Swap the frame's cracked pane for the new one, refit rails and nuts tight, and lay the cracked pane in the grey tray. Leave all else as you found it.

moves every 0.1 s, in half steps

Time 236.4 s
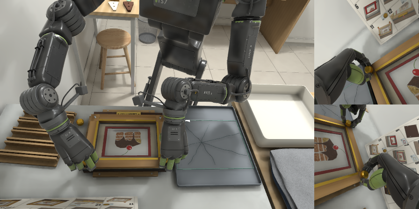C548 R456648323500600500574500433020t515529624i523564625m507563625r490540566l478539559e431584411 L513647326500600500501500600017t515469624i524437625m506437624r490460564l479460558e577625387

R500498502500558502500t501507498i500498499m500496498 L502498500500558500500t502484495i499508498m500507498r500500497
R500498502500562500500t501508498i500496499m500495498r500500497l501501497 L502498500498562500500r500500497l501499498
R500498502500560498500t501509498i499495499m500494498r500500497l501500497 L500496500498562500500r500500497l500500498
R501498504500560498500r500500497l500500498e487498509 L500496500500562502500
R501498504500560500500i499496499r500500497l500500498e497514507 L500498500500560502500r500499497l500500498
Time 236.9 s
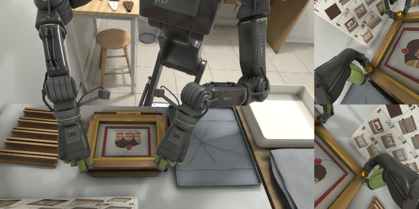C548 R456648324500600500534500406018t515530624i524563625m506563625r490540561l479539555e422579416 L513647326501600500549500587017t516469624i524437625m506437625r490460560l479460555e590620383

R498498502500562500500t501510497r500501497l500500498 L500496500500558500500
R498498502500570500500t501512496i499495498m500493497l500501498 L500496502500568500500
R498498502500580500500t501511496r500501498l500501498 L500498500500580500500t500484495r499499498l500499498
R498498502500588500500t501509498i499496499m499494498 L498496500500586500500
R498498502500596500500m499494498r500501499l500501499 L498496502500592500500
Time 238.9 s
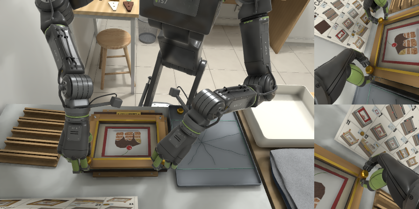C548 R456648324499600500506500400030t515524624i524569625m506569625r490540561l479539556e423579416 L513646326500600500572501570031t515476624i524430626m507431625r490460565l479461559e592619382

R500496502498438498500 L498500502502438500500r500500501l500500501
R498496500498438500500t500505500i500497500m500495500r500500502l500500502 L500498502502440498500t500496500i500506500m500504500r500500501
R500498502500438500500i500491500 L501500504500438498500t500495500m500505500
R502496502500436500500t500505500i500496500m500495500r500500501 L499500504500438498500i500506500m500505500
R502496502498436500500t500505500i500496500m500495500 L500500502500438498500t500496500i500502499m500505500
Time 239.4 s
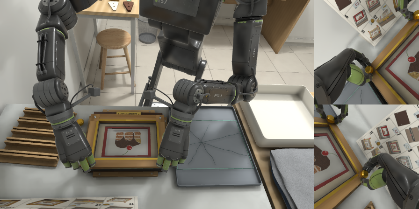C548 R456648323500600500560501420021t515529624i524565625m506565625r490540566l479539560e427582414 L513647326500600500521500598022t515472624i524435626m507435625r490460566l478461560e580625388

R503498504498444500500t500501500i500499500m500499500 L502500502500446498500t500496500i500501499
R505498505498468500500t501506498i499495499m500498499r500500499l500500499 L501498504500470500500t500501500i500502499m499500500
R503498504500500500500t501513496i499493498m500496498r500500497l501500497 L500498502500502500500t501495498i499505499m500502499r500500499l501500499
R500498502500532500500t501514496m500495498 L500498502500534500500t502488496i499509498m500505497r500500497l501500497
R500498502500554502500t501514496i499493498m500493498r500500497l501501497e458490527 L500498502500554500500t501487496
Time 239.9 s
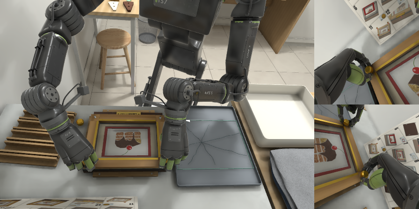C548 R456648323500600500574500433017t515531624i524563625m506562625r490540564l479539558e430584412 L513647326500600500502500600018t515470624i524437625m506438625r490460565l479461559e576626389

R501498504500562502500i499493498m500494498r500500497l501500497 L500498502500560500500t500490497r500500497l501500497
R500498502500562500500r500500497l500500498 L500498502500560500500t500489497m499504499r500500497
R500498502500560498500t503515495i499492498m500493497r500500497l500500498e484488511 L500498502500560500500t501488496i498509497m499505498r500500497l500500498
R501498504500560498500r500500497l500500498e495510507 L500496502500562500500t502486496i498510497m500506498r500500497l500500498
R501500504500562500500l500501498e505528507 L500496502500560502500m500506498r500500497l500500498
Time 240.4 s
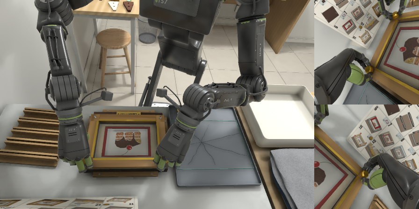C548 R456648324500600500522500402016t514532624i525563625m506562625r490540559l479540554e422581417 L513647326501600500560499580016t515469623i524437625m506439624r490460560l479461554e589621384

R501500504500568500500t503515495r500501498l500501498 L500496502500566502500l500499498
R499498504500580500500i498492497 L500496502500580500500t501486496r500499498l500499498
R498500502500590500500 L500498502500588500500
R500500502500598500500i498491497r499501499l500501499 L500498502500596500500
R499498504502604500500 L500496502500602500500r499499499l500499499
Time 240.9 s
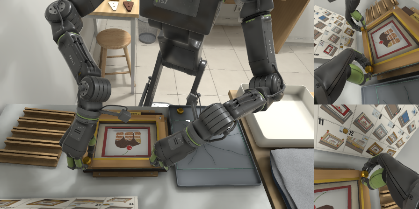C548 R456648324500600499448499415016t515531624i524563625m506562625r490541557l478541552e431587413 L513647325501600500599500516016t515469623i524437625m506439625r491459557l479460552e594611374

R499498504502602500500 L498496500500602500500
R499500504502596502500t502516495i498492498r500502499e602494449 L498496502500596500500
R501500504500584502500e599476452 L498496502500582500500i498511497r500499499l500499500
R499498504500550502500 L498496502502550500500
R499498504500516500500 L501496504500518498500
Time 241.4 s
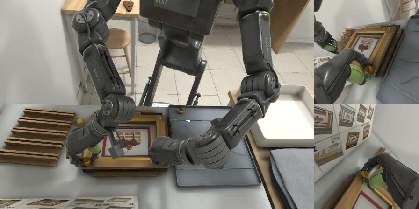C548 R456648323499600499403499474016t515531624i524563625m506562624r490543556l478541551e453585401 L512647325499600500583501444016t515469624i524437626m506439625r490458556l478458551e579602364

hold
hold
R499500504500496500500t502511497i499494498m500496498 L500496502500496500500t501490498i499508498m500504499
R499500504500488500500t500503499i500498499m500499499 L500496502500488500500t500497499i500502499m500501499
R496498503500456500500t500499500i500501500m500501500 L502496502500456498500t500501500i500499500m500499500
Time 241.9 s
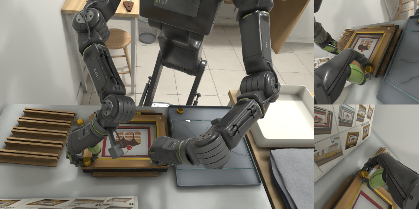C548 R456648324499600500404499473017t516531624i525563625m506562624r490543556l478541551e452585402 L512647325499600500583501445017t515469624i524437626m506439625r490458556l478458551e580603364

R496498503500422500500t499497500i500503500m500503500e413500533 L502496502500422498500t500503500i500496500m500497500
R498496502500402500500t499495500i500506500m500506500 L501496504500402500500t501505500i499494500m500494500r500500501e560542547
R498496502500392498500t499495500i499506500m500507500r500499502l501498503 L501498504500394500500t501507500i500494499m500494499r500502503l500500503e542554559
R498496502500394498500m500505501r500498506l501498505 L501498504498396500500t500504501i500497500m500495500r500502506l501502505e520554559
R500496502498404498500r500499504l500499504 L499498504498406502500t500502500m500498500r500501504l501502506
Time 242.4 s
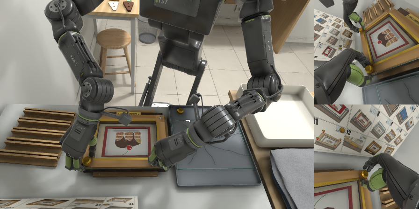C548 R456648324499600501450500413029t515525624i524569625m506569624r490542557l479540553e428583413 L513647325501600500598499520030t515475624i523430625m506431625r490459558l478458553e593614377

R502496500498412498500r500499506l500500502e463478521 L499498504500414502500i500501500
R500496500498422498500r500499505l500500502 L498498502500424500500r500500502
R498494500498432498500r500498503 L498498502500434500500l500500502
R500496500498438498500r500500502l500500502 L499500504500438500500r500500502
R500494500498440500500t500503500i500497500m500496500r500500501l501500503 L501500504500440498500t500498500i500503500m500503500r500500503l500501501
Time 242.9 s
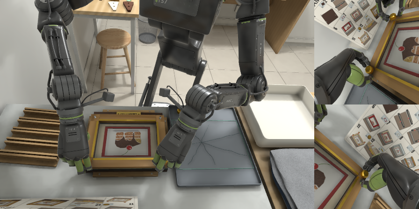C548 R456648324500600500528500404031t515523624i524570625m506570625r490540565l478539557e423580416 L513647326499600500554500584031t515476624i523430625m506430625r490460563l478460559e587623386

R502496502500438500500t500509500i500491500m500495500 L500498502500440498500t500491500i500505500m500504500
R502498502500436500500t500504500i500496500m500495500 L500498502500438500500i500505500m500504500
R502498502498436500500t500504500i500495500m500495500 L500500502500438500500t500497500i500505500m500504500
R503498504498442500500t500501500i500499500m500499500 L498500502500444498500t500503500i500505500m500504500e449504502
R503498504498466500500t500507498i499496499m500498499r500500499l500500499 L498500502500468498500i500500499m500504500
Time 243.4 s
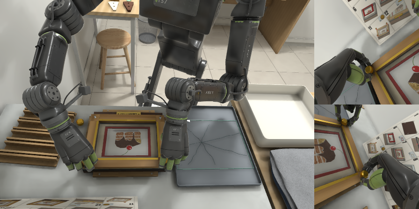C548 R456648324500600500575500434020t515529624i524564626m506563625r490540566l479539560e432584411 L513647326499600500500500600020t514472624i524436626m506436625r490460566l478461559e574627390

R502498502500496500500t501513496i499493498m500495497r500500497l500500497 L502500502502498498500t501495499i500502499m500500499
R501496504500530502500t501513496 L503498504502530500500t501487497i499505498m500502498r500500497l501499498
R501496504500552502500t501510498i499495499m500498499r500500497l501500497e454490527 L502498502500552500500t502482495i499509498m500505497
R500498502500560500500i499495498r500500497 L502498502498560500500t501486496i499508498m500505498r500500497l501500497
R500498502500562500500t502509498m499497499r500500497l501501498 L502496500498562500500t501486496i498509498m500506499r500500497l500500498
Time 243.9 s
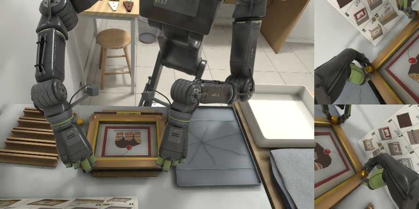C548 R456648324499600500559501419017t514531624i524564625m507563624r490540562l479540556e425582415 L513647326501600500522500597016t515469624i524437625m506438624r490460563l479460557e581625388

R500498502500562500500r500500497l500500498 L500496500500562500500i498509497m500506498l500500498
R500498502500562498500t502510497i499493498m500495499r500500497l500500498e493490504 L500498500500562500500r500500497l500500498
R500498502500562498500l500500498 L500498500500560502500l501499498
R500498502500566500500m500496499r500501498l500501498 L500496500500566502500m500505498r500499497l500499498
R500498502500576500500 L500496500500576500500t500489497i499507498m500503499l500499498
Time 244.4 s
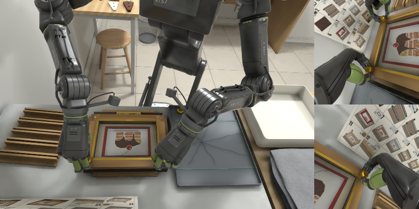C548 R456648324500600500499500400017t515531624i524563625m506562625r490540558l479540553e423579415 L513647326501600500577500564016t515469624i524437625m506438624r490459559l479459553e592618382

R500498502500586500500t502511497l500501499 L500496500500584500500r500499498l500500498
R500498502500594500500t502513496i499492498m500495498r499501499l500501499 L500496500500592500500t500488496m500504498r500499498l500499498
R498500502500602500500t503515496 L500498500500600500500t500486496i498509498m500505498
R498500502500604502500t503516495i498491498m500494498r499501499e590510452 L500496500500602502500r499499499
R498498502500598502500r500502499 L498496500500596502500i498509497r499499499
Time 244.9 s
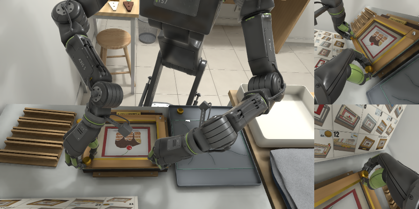C548 R456648324500600499421500438016t515531624i524562625m506561624r490541556l478542551e439583407 L513647325500600500598500481016t515468624i524436626m506437624r490458556l478458551e589607370

R498498502500588500500t502513496i499493498m500496498r500501499 L498496502500588500500t500489497i499508498m500504499
R499500504502556500500t501505499i500498499m500499499r500499500 L498496502500556498500t500496499i500503499m500502499
R499500504502514500500t500499500i501501500m500501500 L498496502500514498500t500501500i500499500m500499500r501501500
R499498504500464500500t501497500i500504500m500503500 L499496504500464500500t500503500i500497500m500497500
R497498505500424500500t501496500i500505500m500505500e412496532 L501496504500424500500t500505500i499495500m500495500
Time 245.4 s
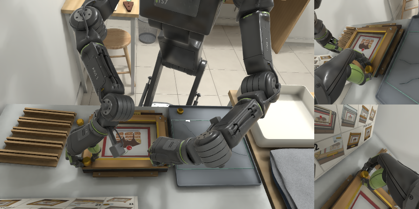C548 R456648323500600499407499464020t514528624i524564625m506563625r490541556l478542551e448584403 L512647325500600500588500453020t515470624i524434626m506436625r491458556l478458551e582604366

R497498505500404500500t501495500i500506500m500506500r500499504l500499501 L501496504500404500500t500506500i499495500m500495500r500500503l500501501
R498496502500394500500t500495500i500504500m500505501l501498505 L501496504500394500500i500497500r500501504l501502505e546550556
R500496502500394498500t500495500r500500507l500499504 L501498504500396500500i500499500r499501507l500502504e518556562
R500496502500404498500t500499500r500500505l500499502 L499498504500406500500l501502504
R498498500500414498500r500500504l500500502e461476522 L498498502500414500500m500499501r500501503l501502503
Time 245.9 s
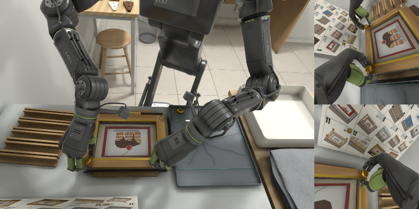C548 R456648324499600500465500406032t515522624i524570625m506570625r490540562l478540555e426581414 L513647325500600500594500535030t515476624i524430626m506431625r490460562l478460555e593616379

R500498500500424498500 L500500502500424500500r500500502
R498496500498432498500t500501500r500500502 L501500504500434500500r500500502l500500502
R500494500498438498500l500500502 L501498504500440500500
R498496498500442498500 L500498502500440500500r500500502
R500496500500442500500t500509500i499495500m500495500l501499502 L498500502500440500500t500496501i500506500m500506500r500500501l500499501
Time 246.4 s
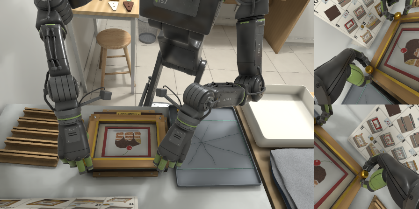C548 R456648324500600500536500407031t515524624i524570625m506570625r490540566l478540558e423579416 L513647326499600500547500588031t515476624i524430626m506430626r490460566l479462559e586624387

R500498502498440500500 L498500502500440498500
R502496502498438500500t500504500i500495500m500495500 L501500504500440498500t500495500i500506500m500506500
R503498504498438500500t500498500i500495500m500495500 L501498504500440498500t500494500i500505500m500505500e444506507
R503498504498456498500t500503499i500498499m500498499 L500500502500458500500t500495499i500503499m500502499
R503498504500484500500t501511497i499497499m500497498r500500498l500501498 L500498502500486500500t501491497i499505498m500504497r500499498l500500498e491496494
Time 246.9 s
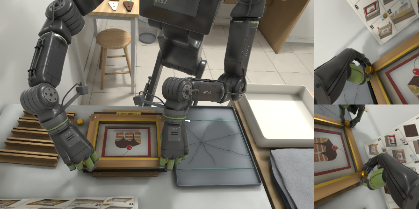C548 R456648323500600500577499436020t515529624i524563625m506563625r490540566l479539559e432583410 L513647326500600500497500600019t514471625i524437626m506437626r490460566l479461559e573627390

R501498504500516502500t501518495i499496498m500495497r500500497 L500498502500518498500t502485495i499507497m500506496r500500497l501500497
R500498502500544502500t501516496i499495499r500500497l501500497e462490524 L502498502500546498500t503485495m500507497r500500497
R500498502500560500500t500510497i500497499m500496498r500500497l501500498 L502498502500560500500t502484495i498508498m500507498r500500497l501499497
R500498502500562500500r500500497l501500498 L500498500500562502500i498509498r500500497
R500498502500560500500t501509497r500500497l500500498 L500498500500560502500i498510497r500500497l500500498
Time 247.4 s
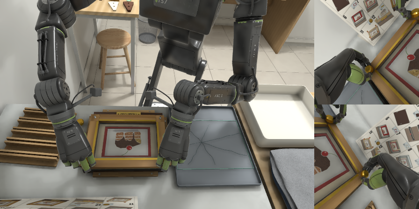C548 R456648324499600500553500415017t515532624i524564625m507564625r490540562l479540556e424580415 L513647326501600500530500595016t516468624i524436625m506438625r490460562l479460555e583624387

R500500502500560500500r500500497l500500498e491496506 L498496502500558500500t500490498i499508498m500504499r500500497l500500498
R500500502500560500500 L498496502500558500500l500500498
R498498502500562500500t502512497i499497499m499494498r500501497l500501498 L500498502500560500500t500490497i499507498r500499497l500499498
R498498502500570500500t502513496i499496499 L500498502500570502500
R498500502500582500500t502514496i499495499m499493498l500501498 L498498502500580500500t501489497m500505498l500499499
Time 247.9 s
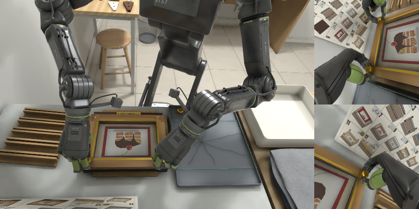C548 R456648324500600500492500400017t515532624i524564625m506564624r490540558l479541552e424579415 L513647325500600500582500558017t515469624i524436626m506438625r490459557l479459552e594617381

R498500502500590500500t502514496m500493498r500501499 L498498502500588500500t501487496i499509498m499506498r499499499l500499499
R498500502500598500500t502515496i499494499l500501499 L498498502502596500500t501486496
R498500502500604500500r499501499 L498498502502602500500i499509497r500499499e454464454
R496500503500600500500 L499498504500600500500t501485495i498510496m500506497r500498499
R496500503500596500500 L499498504500594500500
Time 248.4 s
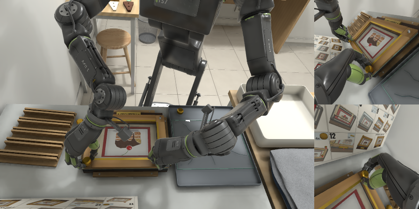C548 R456648323500600499416500445016t514531624i524562625m506563625r490542556l478542551e441584406 L512647325500600500596500472016t515468624i524436625m505439625r490458556l478458551e586607368

R497500505502574502500t502509498i499497499m500497499r500501500 L499496504500574500500t500492498i499506499m500503499r499500500
R497500507502536502500t501501500i500501500m500501500r501500500 L499496504500536500500t500499500i501501500m500501500r500501500
R497500507500490500500t501499500i500503500m500502500 L501496504500488500500t500502500i501498500m500498500
R497500505500442500500t501497500i500505500m500504500e432500526 L501496504500442498500t500504500i500496500m500496500
R497498505500412500500t500495500i500506500m500505500r500499502l500499501 L501496504498412498500t501507500i500494500m500493500r500501502l500501501
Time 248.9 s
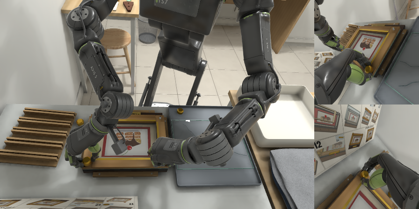C548 R456648323499600499410499457022t515528624i524565625m506565625r491542556l478542551e445584404 L513647325501600501592500460021t515471624i524434626m506435625r490458556l478458551e584605367

R497498505502396500500t500495499r499499504l500498504 L501496504498396500500m500493500r500501504l500501504
R498498502502390498500t500496499l501497504e413486546 L501496504500392502500t500503500i500498500m501496500l500501503e536554560
R500498502500398498500t500498500r500500506l501499505 L499496504500400502500m501499500r500501506l501501505
R500496502498410498500e452476526 L498498502498412500500i499501500
R500496502500416498500r500500504l500500503 L498498502498420500500r500501504l500500503
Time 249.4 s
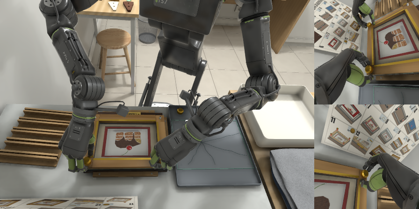C548 R456648324499600500480500402031t515523624i524570625m506569625r490540563l479539557e425580414 L513647326501600500587500549031t515476624i524430626m506430625r490460563l479460557e593617380

R500496500500426498500 L500498502500428502500r500500502l500500502
R500496500498436498500r500500502l500500502 L500498502500436500500r500500502
R500496500498438498500r500500501 L500498502500438498500
R500496500498440498500t500505500i500496500m500496500 L499500504500440500500t500496500i500506500m500505500l501501501
R500496502498438500500 L499500504500440500500
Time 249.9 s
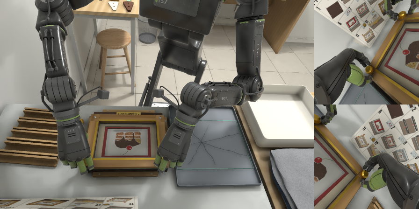C548 R456648324500600500541500409029t515524624i524569625m506568625r490540566l478539560e423580416 L513647326499600500541500591029t515475624i523432626m507431625r490460566l479461559e585624387

R500498502500438500500i500496500m500496500 L500498502500438498500t500496500i500506500m500505500
R502498502500438500500t500504500i500496500m500496500 L500498502500438498500t500496500i500502500m500505500
R505498503498448498500i500496500m500496500 L500500502500450498500m500505500e456502503
R505498505498472498500t500504500i499500500 L501500504500476500500t500496500i500501499m500503500
R501498504498504502500t500502500i499499500m501500500 L502498502500506500500t500497499i500505499m500502499
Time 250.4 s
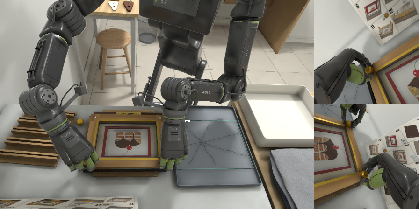C548 R456648323501600500577499437019t515529624i524564625m506562625r490540566l478539560e433583410 L513647326500600500496500600019t515471624i524435626m507438626r490460566l479461560e573626390

R501498504500534502500t501508498i499496499m500498499r500500498l501500498e469492516 L500498502500536500500t501491497i499508498m500504498r500500497l500500498
R499498504500554502500t501511496i499494498m500496498r500500497 L500498502500554500500t501489497i499509498m499505498l501500497
R498500502500562500500t502509497i499496498r500500497l501500497 L500498502500560500500t501489497m499505498r500500497
R500498502500562500500t502509497i499495498m500495498r500500497 L500498502500562500500t501488496i499509497r500500497l501500497
R501498504500560498500t502510497r500500497l500500498e487490505 L500498502500560500500t501487496i498510497m500506497r500500497
